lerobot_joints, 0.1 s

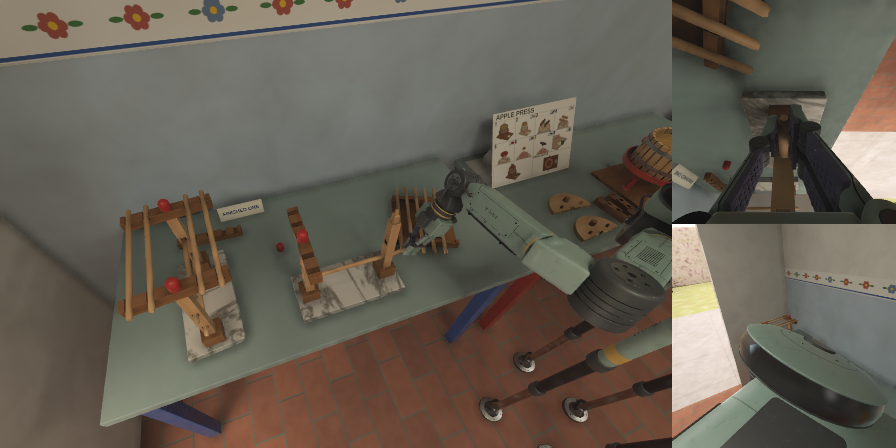R joints -89 106 95 115 103 81 83, 646 328 854, 16 39 -90, -93 37 0, 11. Torso joints 621. Base. Camera 396 844 1590, 48 -43 -76, -66 -75 0
{"j1.pos": -88.7, "j2.pos": 105.9, "j3.pos": 94.5, "j4.pos": 114.9, "j5.pos": 102.8, "j6.pos": 81.3, "j7.pos": 83.1, "grip.pos": 9, "t1.pos": 620.7, "forward.pos": 0.0, "left.pos": 0.0, "turn_left.pos": 0.0}

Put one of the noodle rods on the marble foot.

{"j1.pos": -88.7, "j2.pos": 105.8, "j3.pos": 94.7, "j4.pos": 114.1, "j5.pos": 102.9, "j6.pos": 81.1, "j7.pos": 83.7, "grip.pos": 0, "t1.pos": 620.7, "forward.pos": -0.1, "left.pos": -0.1, "turn_left.pos": 0.0}
